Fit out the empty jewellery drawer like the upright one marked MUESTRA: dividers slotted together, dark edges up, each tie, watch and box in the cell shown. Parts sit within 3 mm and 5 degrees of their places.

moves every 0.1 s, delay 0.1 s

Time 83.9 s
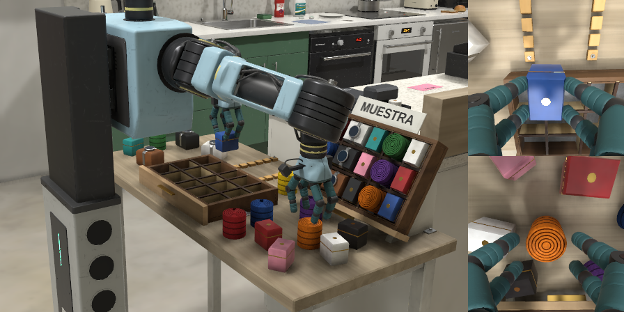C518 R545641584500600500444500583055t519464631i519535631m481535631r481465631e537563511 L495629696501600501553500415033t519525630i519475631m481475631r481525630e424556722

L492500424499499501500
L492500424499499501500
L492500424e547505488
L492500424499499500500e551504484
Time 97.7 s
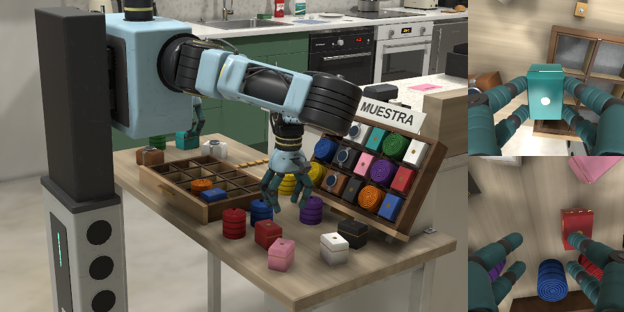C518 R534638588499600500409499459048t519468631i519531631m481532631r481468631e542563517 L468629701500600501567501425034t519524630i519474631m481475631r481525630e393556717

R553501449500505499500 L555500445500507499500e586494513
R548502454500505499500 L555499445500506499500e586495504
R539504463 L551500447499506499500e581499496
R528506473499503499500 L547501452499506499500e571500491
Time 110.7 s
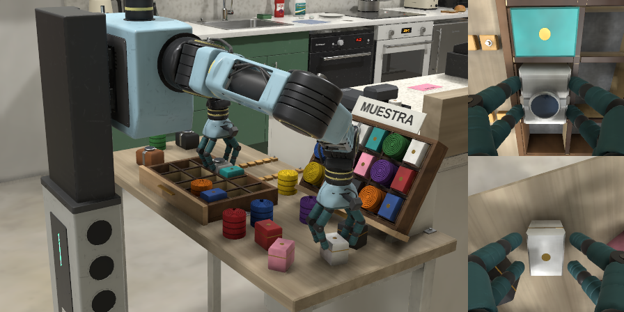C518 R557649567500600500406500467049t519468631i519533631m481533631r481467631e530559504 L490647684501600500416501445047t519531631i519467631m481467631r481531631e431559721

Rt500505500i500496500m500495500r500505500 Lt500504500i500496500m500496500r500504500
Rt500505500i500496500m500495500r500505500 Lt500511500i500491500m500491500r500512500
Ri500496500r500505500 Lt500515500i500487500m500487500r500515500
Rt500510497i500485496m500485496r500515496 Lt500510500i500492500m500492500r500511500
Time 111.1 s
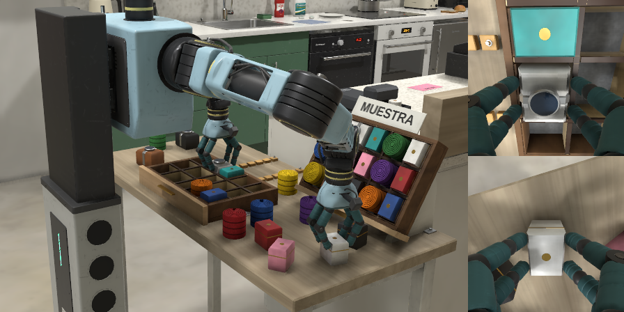C518 R557649567500600500406500467038t519474631i519528631m481527631r481473631e530559504 L490647684501600500416501445057t519535631i519462631m481462631r481535631e431559721

Rt500520492i500470488m500470488r500529488 Lr500505500
Rt500525489i500463483m500464483r500535483
Rt500521492i500467486m500467486r500531487
R499495500t500519493i500469487m500469487r500529488 L499496499
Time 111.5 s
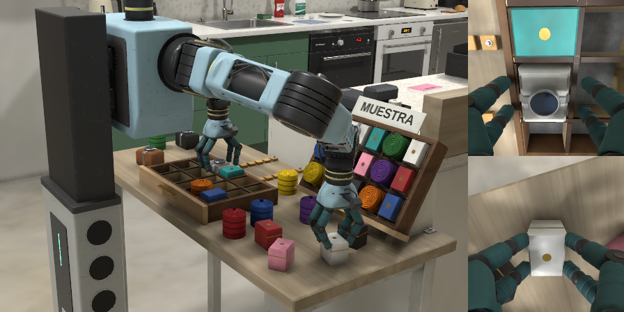C518 R557649567500600500406500467034t519476630i519526630m481526631r481476630e530559504 L490646684501600500416501445075t519545631i519454631m481454631r481545631e431559721

R499487500i500470488r500528489 L499487499
R497473503500498500500t500518494m500470488r500527489 L497481505500498500500
R495459508500495500500 L494479514500493500500
R489453519500488500500 L488483529500485500500
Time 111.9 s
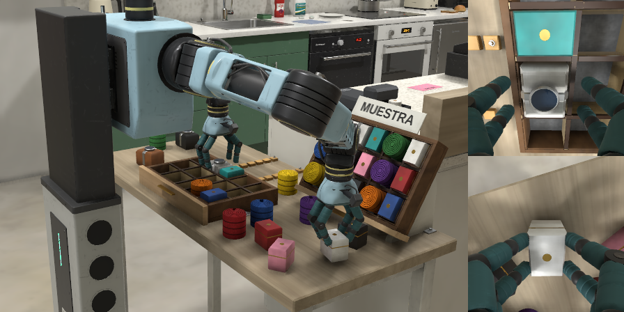C518 R557646567500600500406500466034t519476630i519526630m481526631r481476630e529558503 L490644684502600500417501445075t519545631i519454631m481454631r481545631e430558721

R482455533500478500500 L483488545500476500500
R475465545499470500500 L478492559500468500500
R471477554499464501500 L476496568500464500500
R469488557500461501500e538506544 L474498571500462501500
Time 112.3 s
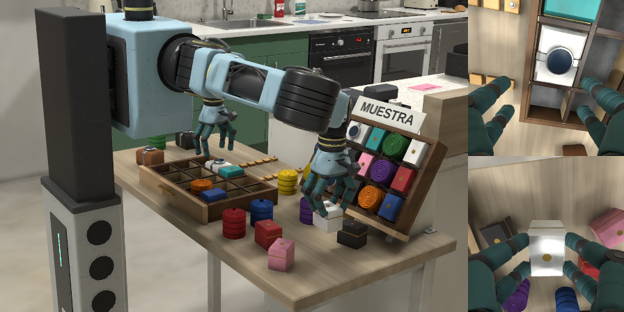C518 R552632575501600500414501448034t519476630i519526630m481526631r481476630e531557504 L486639696502600500431501428075t519545631i519454631m481454631r481545631e419556722

R468494558500460501500e539504552 L474500572500462501500
R468498558501460500500 L474500572500461501500
R468499558500460500500t500517494m500471488r500526490 L474499572501461500500
R468499558501460500500 L473499572501461500500
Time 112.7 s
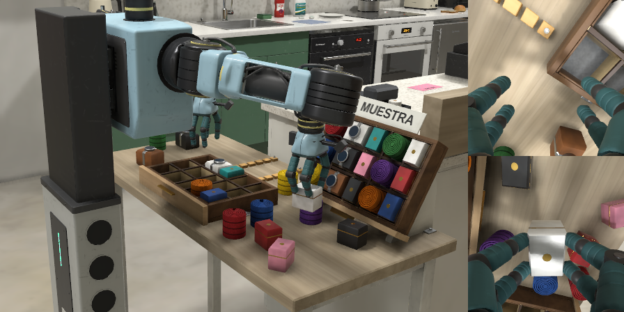C518 R543629595500600499445500417034t519476630i519526630m481526631r481476630e544559520 L478639719501600500468500405075t519545631i519454631m481454631r481545631e406556721

R468499559501460500500 L473499572501461500500
R468499559501461500500 L473500572501461500500e499498501
R468500559501461500500t500518494m500470487r500527489 L474500571501462501500
R468500558501461501500 L476501567501464501500
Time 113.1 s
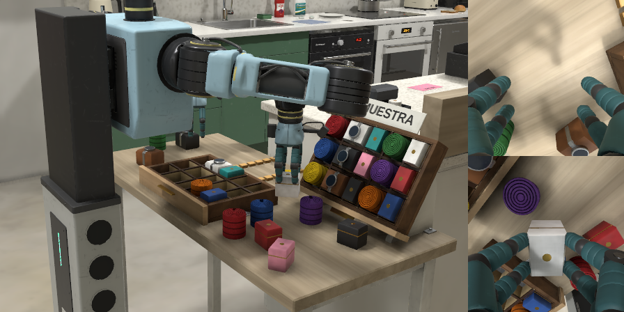C518 R533629614500600499487499401034t519476630i519526630m481526631r481476630e552561541 L470639743501600499511499401075t519545631i519454631m481454631r481545631e401557720

R468500558501461501500 L479502560501468500500
R470500554501463501500 L483503548501474500500
R473501548501467500500 L488505534501481500500
R478502538501473500500 L493505521501488500500
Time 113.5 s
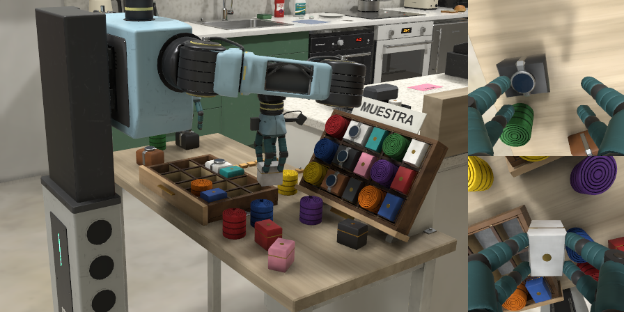C518 R523629633500600499530499405034t519476630i519526630m481526631r481476630e553563564 L463639764501600499547499412075t519545631i519454631m481454631r481545631e405557721

R484504528502480500500
R490504517502487500500 L499501503
hold
hold
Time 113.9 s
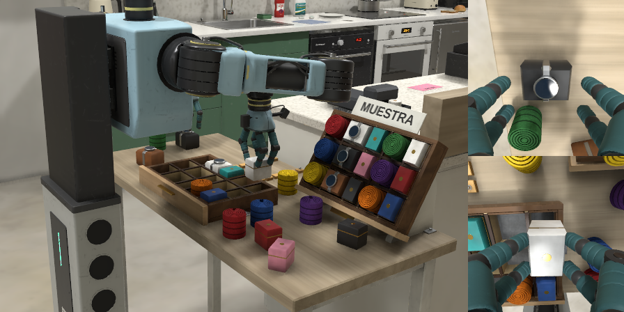C518 R517630644500600499554499416034t519476630i519526630m481526631r481476630e550564577 L461641770501600499556499417075t519545631i519454631m481454631r481545631e408558721

hold
hold
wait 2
R501499498 L500498498
hold
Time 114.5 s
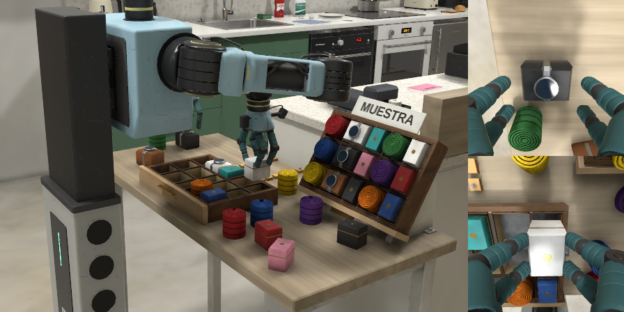C518 R516630645500600500556500417034t519476630i519526630m481526631r481476630e550564577 L461641770501600500556500417075t519545631i519454631m481454631r481545631e408558721

R501500497
R500500498
hold
hold
R499505499499499500500 L500504498t500503500i500497500m500497500r500503500
